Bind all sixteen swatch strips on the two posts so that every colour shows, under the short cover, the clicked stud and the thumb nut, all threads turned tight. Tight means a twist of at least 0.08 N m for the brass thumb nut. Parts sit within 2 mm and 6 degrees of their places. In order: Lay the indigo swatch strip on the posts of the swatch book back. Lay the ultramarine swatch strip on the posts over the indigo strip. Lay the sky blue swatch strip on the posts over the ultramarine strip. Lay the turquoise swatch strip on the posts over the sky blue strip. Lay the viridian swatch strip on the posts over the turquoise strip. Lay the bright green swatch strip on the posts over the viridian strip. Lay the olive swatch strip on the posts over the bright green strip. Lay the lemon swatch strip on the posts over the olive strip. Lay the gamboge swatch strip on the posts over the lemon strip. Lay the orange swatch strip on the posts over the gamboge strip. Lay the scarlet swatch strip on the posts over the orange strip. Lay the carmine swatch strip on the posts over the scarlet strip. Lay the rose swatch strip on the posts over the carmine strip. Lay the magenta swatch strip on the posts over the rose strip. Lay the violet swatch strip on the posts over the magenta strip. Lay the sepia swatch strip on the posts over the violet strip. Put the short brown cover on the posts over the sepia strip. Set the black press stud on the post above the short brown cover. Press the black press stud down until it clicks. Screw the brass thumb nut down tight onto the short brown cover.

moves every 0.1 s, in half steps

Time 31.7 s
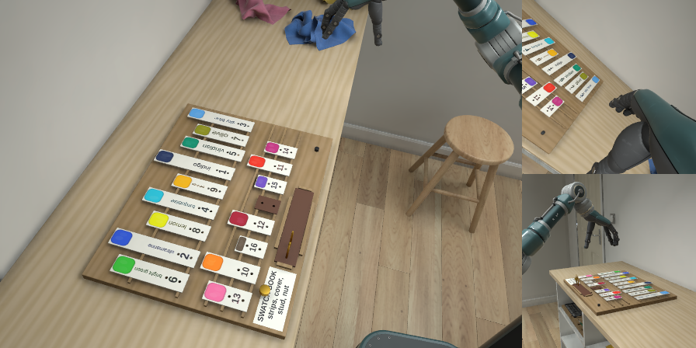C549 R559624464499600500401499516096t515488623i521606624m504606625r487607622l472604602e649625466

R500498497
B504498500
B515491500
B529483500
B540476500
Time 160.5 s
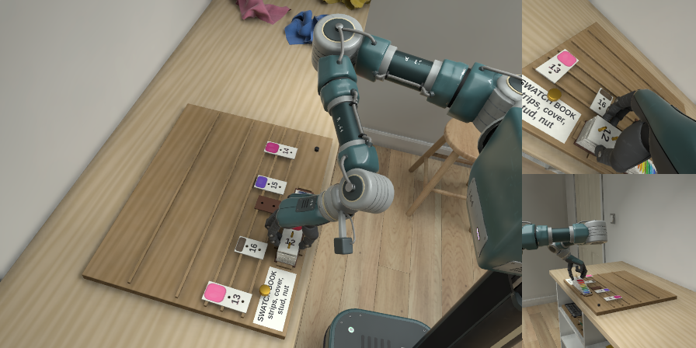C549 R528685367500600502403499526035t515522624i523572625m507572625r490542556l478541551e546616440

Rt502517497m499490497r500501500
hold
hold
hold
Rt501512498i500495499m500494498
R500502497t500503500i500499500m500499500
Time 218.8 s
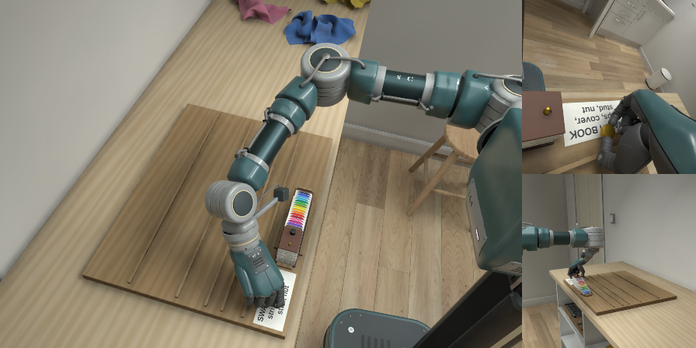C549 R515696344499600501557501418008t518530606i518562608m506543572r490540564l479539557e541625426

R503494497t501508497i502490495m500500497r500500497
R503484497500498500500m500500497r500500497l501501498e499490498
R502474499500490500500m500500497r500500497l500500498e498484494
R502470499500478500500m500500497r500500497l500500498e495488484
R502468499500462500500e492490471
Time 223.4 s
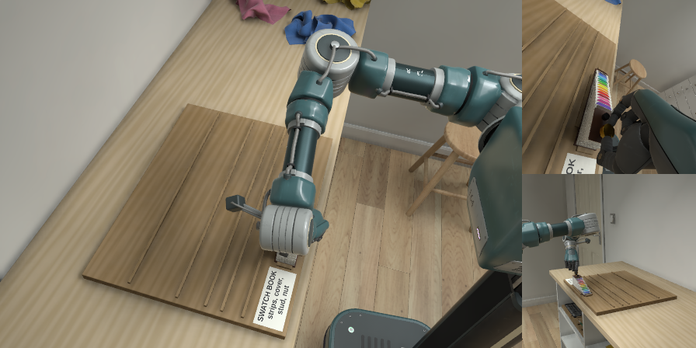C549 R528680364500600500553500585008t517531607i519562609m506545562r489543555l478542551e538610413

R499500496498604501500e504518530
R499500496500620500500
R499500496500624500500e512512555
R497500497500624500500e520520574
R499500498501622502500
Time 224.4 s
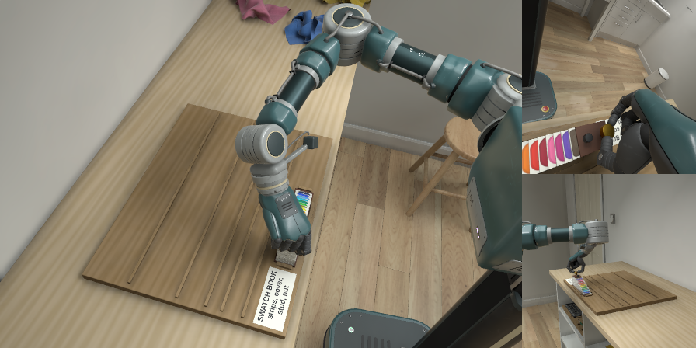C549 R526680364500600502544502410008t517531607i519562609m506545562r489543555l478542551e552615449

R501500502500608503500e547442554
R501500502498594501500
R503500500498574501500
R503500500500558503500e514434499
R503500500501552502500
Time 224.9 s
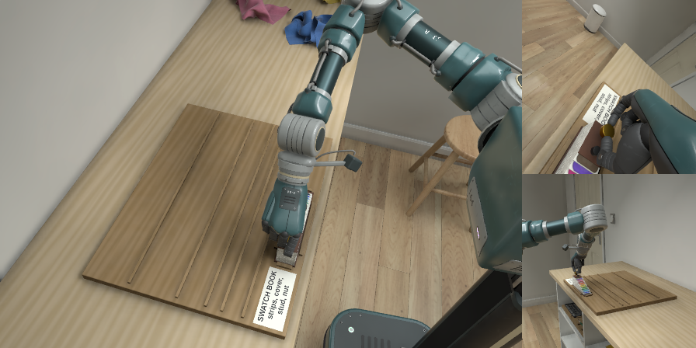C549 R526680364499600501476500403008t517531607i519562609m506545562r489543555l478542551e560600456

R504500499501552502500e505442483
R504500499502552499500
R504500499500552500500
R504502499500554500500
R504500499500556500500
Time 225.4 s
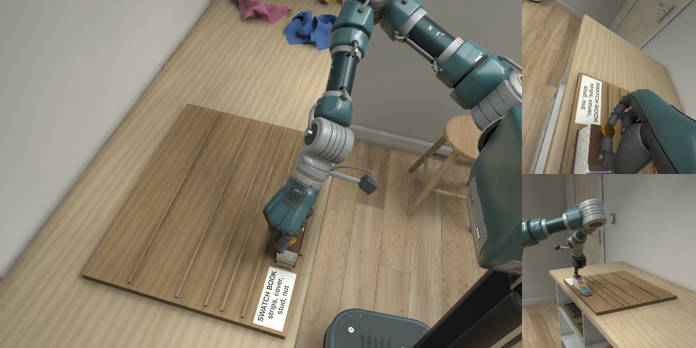C549 R526680365500600501436500423008t517531607i519562609m506545562r489543555l478542551e561596455

R504502499500562500500
R504502499502580499500e475542482
R504502499502602499500
R503502497503616500500e438528424
R505500496501618502500
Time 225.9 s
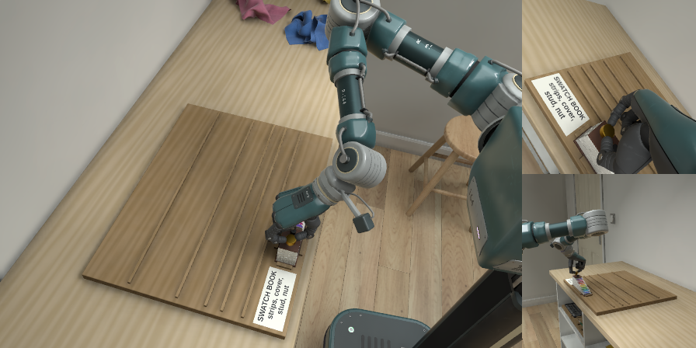C549 R527680365500600500400500494008t517531607i519562609m506545562r489543555l478542551e553605448

R505500496501602502500e446522412
R503500497503578500500
R504500499502546499500t502507497i501489494
R503500497502518499500
hold
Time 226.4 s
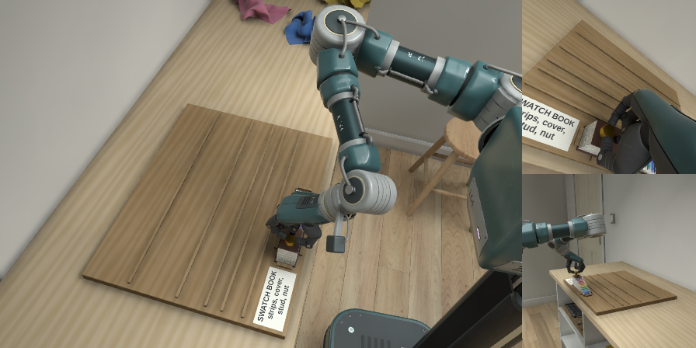C549 R527680365500600499408500540008t517530607i518562609m506545562r489543555l478542551e544610435

Rt502504498i502492496
Rt501502499i501494497
Rt500501500i500498499
R502502496t499500500i499500500
Rt500499500i500501500
R502500499500498500500t500498500i500502500
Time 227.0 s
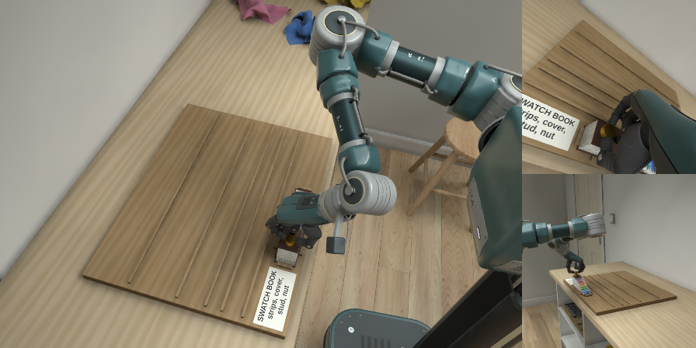C549 R527680365500600500408500539010t517530607i518563609m506545562r489543555l478542551e544610434

R500498497500480500500t500497500i500502499
R499498496500454500500t500495501i500504500e520482540
R499498496500420500500t500496500
R500500497500394500500t500500499i500503500m500499505r500499502l500499501e556476591
R502498499500384500500i500501499m500499506r500498506l501498505
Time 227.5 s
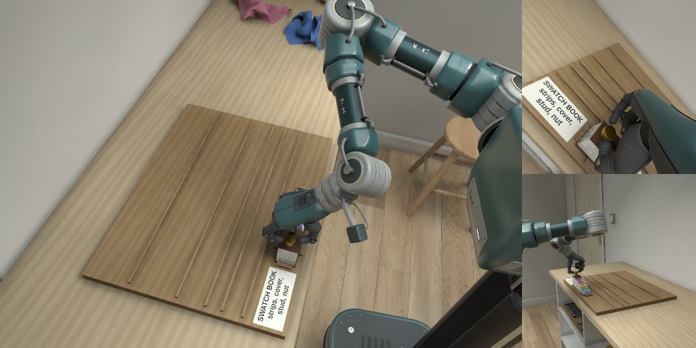C549 R527680364500600500400500500017t517525607i518567609m506545563r489543555l478542551e551606446

R503498497500384500500m500500506r500498504l500498504e560470573
R502498496498402501500m500500506r500499507l501499506
R501498494498424501500i500499500m500499505r500499505
R502500496499440498500m500499504r500499505l501500504e513444494
R500500497499444498500r500500502
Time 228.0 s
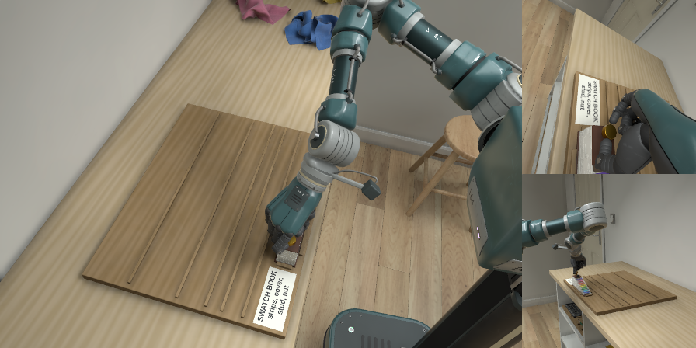C549 R527680364500600501437501422014t517527606i518567608m506544573r490540565l479539558e560596455

R499498498500446500500m500500501r500500501
R497498497498450501500e498488491
R499498496498454501500e499544521
R503502497500456500500e499586537
R504500499500454500500e498590530
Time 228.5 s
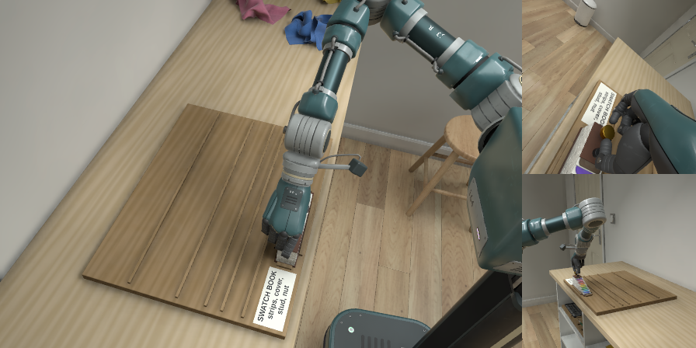C549 R526680364499600501475501403014t517527606i518567608m506544574r490540566l479539559e560597455

R505500496500452500500e496590521
R503500495500434500500e488612505
R502500496502410499500
R502502499502390499500e457580447
R502498496500380500500
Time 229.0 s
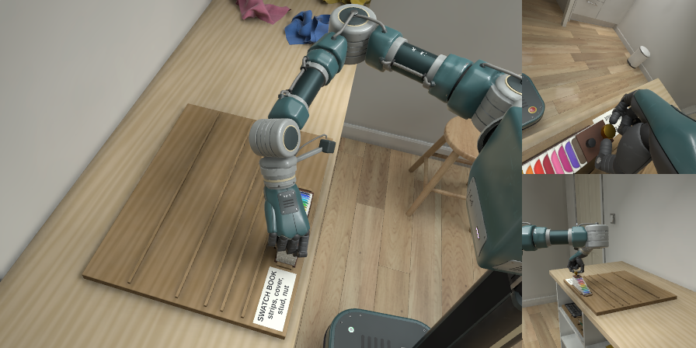C549 R526680364499600501540501408014t517527606i518567608m506544574r490540566l479539559e555620453

R505500496500376500500e443524412
R505500496500376500500
R503498497500376500500e449484400
R503500497501376502500e458472405
R503500500501376502500
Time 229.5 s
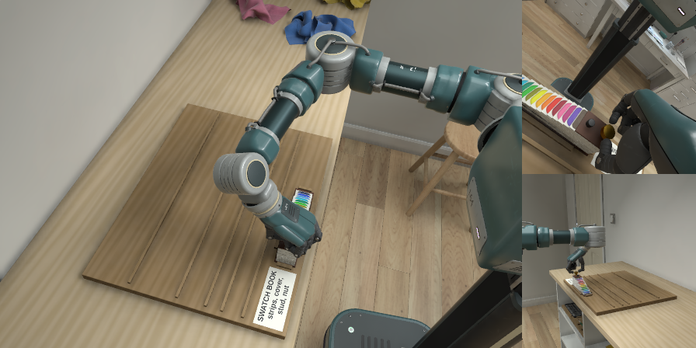C549 R527680364500600499600500492014t517527606i518567608m506544574r490540566l479539559e542621430

R503500500504376502500
R501498502504376502500
R500498500503376503500e488428438
R501500502501390502500e494408448
R501498502503414503500
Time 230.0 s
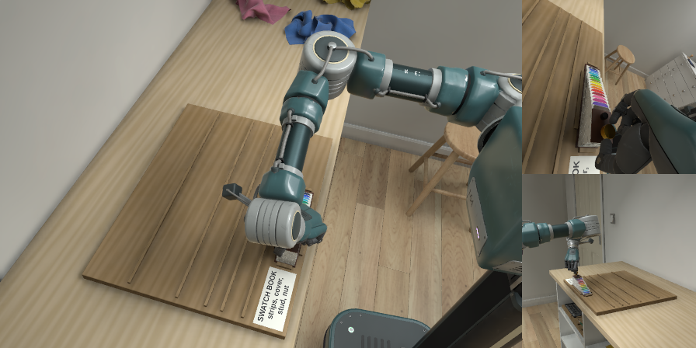C549 R527680364500600499563501578014t517527606i518567608m506544574r490540566l479540559e538610414

R503500500501446502500
hold
hold
R502500499500500500500
R502500499
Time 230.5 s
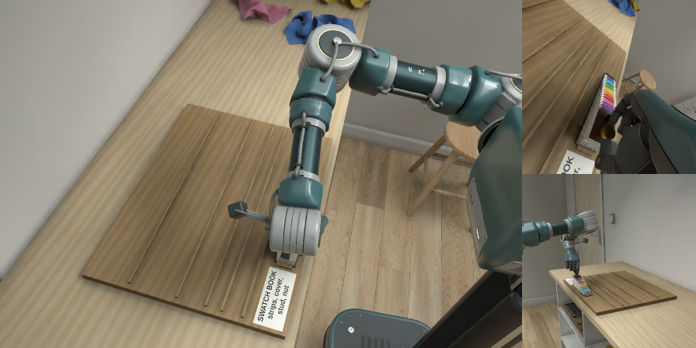C549 R528680364500600500534500594014t517527606i518567608m506544574r490540566l479540559e538607413

hold
Ri500499500
Rt500505500i500495500
hold
R502500499500516500500i500495500
R503500497500538500500t500498500e500506503
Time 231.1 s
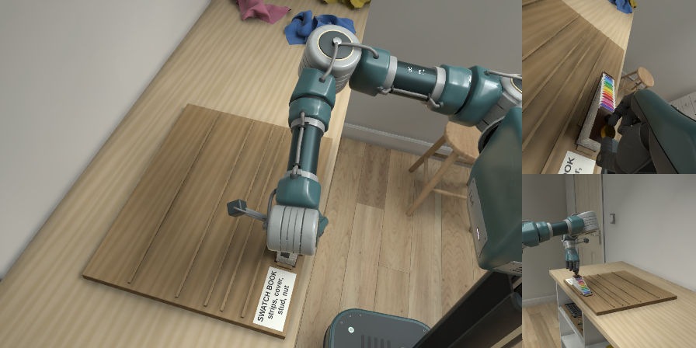C549 R528680364500600500541500591008t517530607i518563608m506544574r490540566l479540559e538608413

R503500497500570500500t501501499i501497498
R502500496500600500500t501505497i501494496m500500497r500500497l500500498e502522524
R500500497500618500500t501508496i502492495e505520537
R500500497500622500500i501493496m500500497r500500497l501500497
R500500497501622502500t501508497i502491496m500500497r500500497e516516567
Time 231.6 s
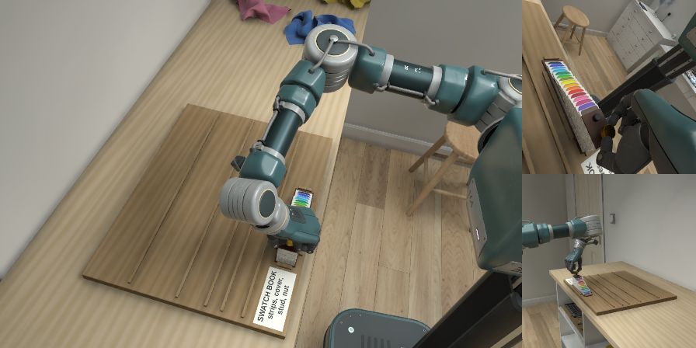C549 R527680364499600500597501523008t518530606i518562608m506544571r490540563l479540557e539612421

R500500497500622500500m500500497l501501498e525510581
R500500500500622500500m500500497r500500497l500500498
R500500500500624500500i501490496m500500497l500500498e540500594
R500502500501624502500m500500497r500501497l500500498
R500502500501622502500e554474588
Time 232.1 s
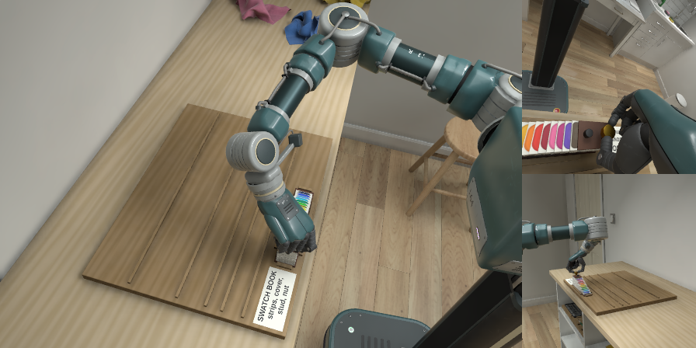C549 R527680364500600501566501424008t518531606i518562608m506544566r490541559l478540553e548612443

R500502500500616503500m500500497r500501498l500501498
R500502500500610503500e550446558
R503500500500596503500m500501498r500501498l500501498
R503500500498564501500
R503500497498534501500
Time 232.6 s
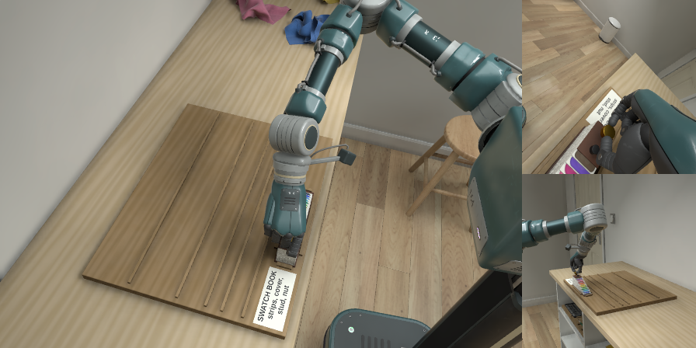C549 R526680364500600500493500400008t518531607i518562608m506545563r490542556l478541551e559600454

R503500497501520502500
R503502497501518502500e501462486
R503502497501518502500
R503502497501520502500
R503502497500520500500
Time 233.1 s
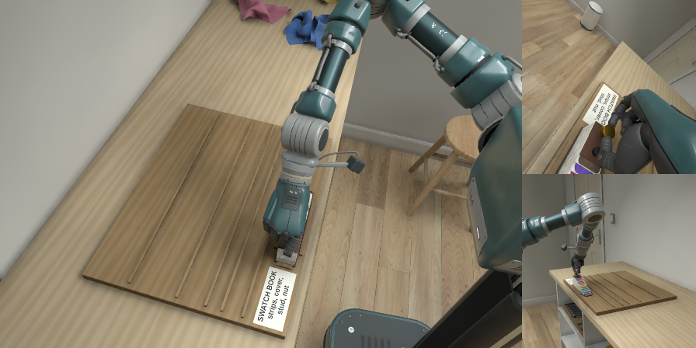C549 R526680364499600501476500403008t518530607i518562608m506545563r490542556l478541551e559590451

R503502497500520500500
R503502497500518500500
R503502497503518500500e497432443
R503502500503520500500e500440446
R504502499503520500500e501472476
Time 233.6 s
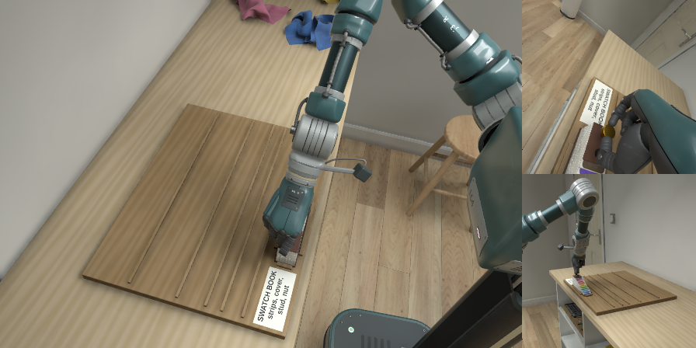C549 R526680364499600501460501409008t518530607i518562608m506545563r490542556l478541551e559576440

R506502498500530497500
R504502499499544498500
R503502500498556501500
R500502500501558502500
R502502499501568502500e485558510
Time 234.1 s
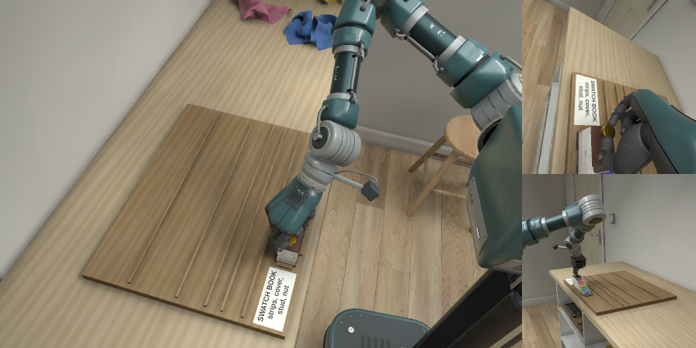C549 R527680365500600501426501432008t518531607i518562608m506545563r490542556l478541551e560592452

R502502499503590500500
R502502499501612502500e450542448
R502502499500622500500e440532420
R503502497501616502500
R503502497503594500500e454522421
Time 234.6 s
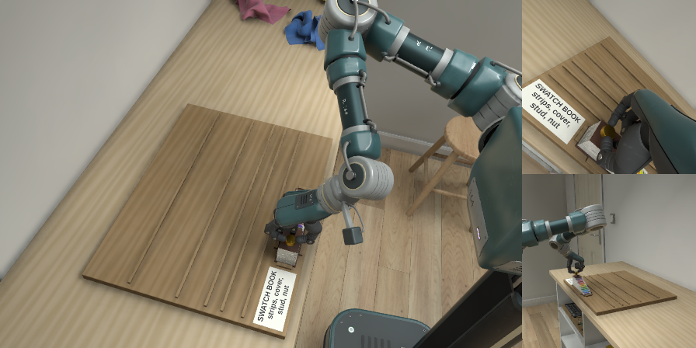C549 R527680365500600499401500511008t517531607i518562608m506545563r490542556l478541551e548601439

R503502497503564500500
R502502499502534499500
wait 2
Rt501507497i502492496r500501500
Rt500503499i500496499
Rt500499500i500501500r500499500
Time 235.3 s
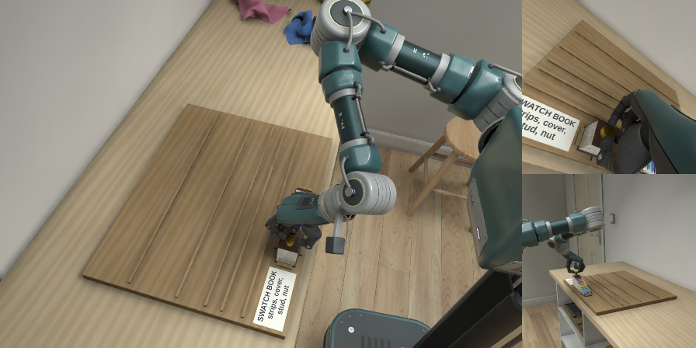C549 R527680365500600500408500540008t517531607i518562608m506545563r490543556l478541551e544603432

R502502499502496499500r500499500
R502500499502476499500t500498500i500502500
R502500499500450500500t500497500i500503500e521486545
R502500499500418500500t500496500i500503500
R502498499500392500500e556480594
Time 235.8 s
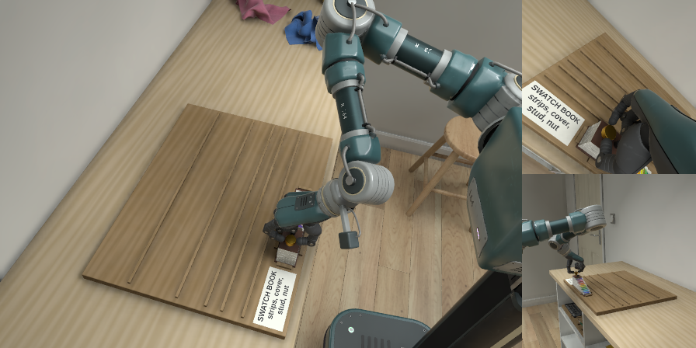C549 R527680364501600500400501508013t517527607i518566608m506545563r490542556l478541551e548601439

R502498499500382500500t500499500i499502500m500499504r500499502l501499502e563478590
R502498499498384501500t500501500m500499506r500499506l501498505
R499498496498404501500i500501499m500500506r500499505l500499504e540462537
R499498496498428501500i500500499m500500506l500499503
R501498494499444498500m500500505r500500502l500500502
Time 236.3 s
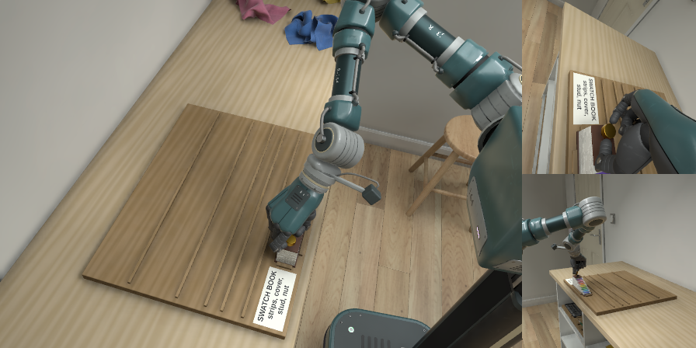C549 R527680365500600501427501432014t517526607i517567608m506544569r490540561l478540555e559592452

R503500495499448498500m500500504r500500502
R502498499499452498500r500500502l500500502
R499498498500460500500r500500502e498436447
R495496497500470503500m500500501r500500502l500500502
R502500496498472501500r500500502l501500502
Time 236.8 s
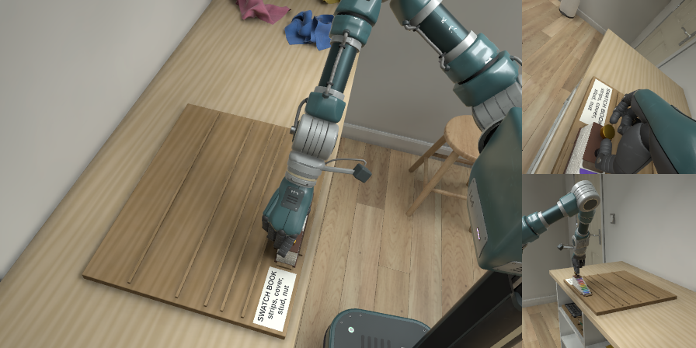C549 R526680364499600501462501407014t517527607i517567608m506544574r490540565l478539558e560579444

R504502499500472500500
R504500499500472500500e500580547
R503500495500472500500
R503500495500472500500e499568527
R502500496500472500500e498564520
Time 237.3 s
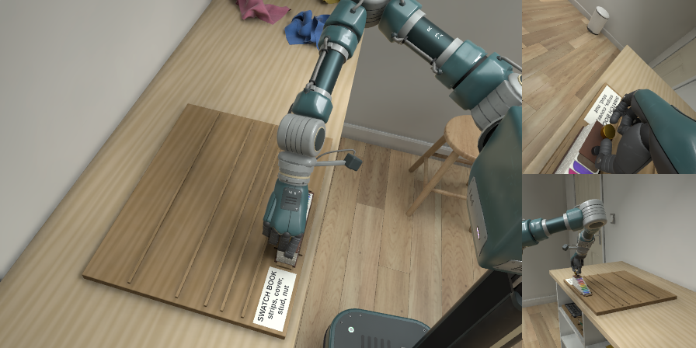C549 R527680364499600501483501401014t517527607i517567608m506544574r490540566l479539560e559598454

R502500499500466500500e496572514
R503500497500438500500e486602501
R502500496502408499500
R502500496502388499500
R503500495500378500500
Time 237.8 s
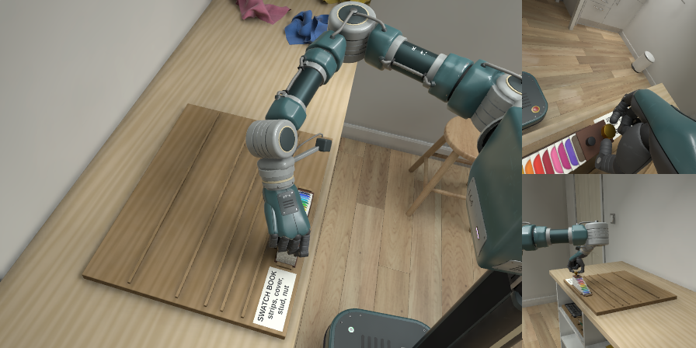C549 R527680364499600501546501411014t517527607i517567608m506544574r490540566l479539560e554617451

R505500496500376500500e444524409
R505500496500376500500
R503498497500376500500e453484401
R504500499502376499500e460476404
R503498500503376500500
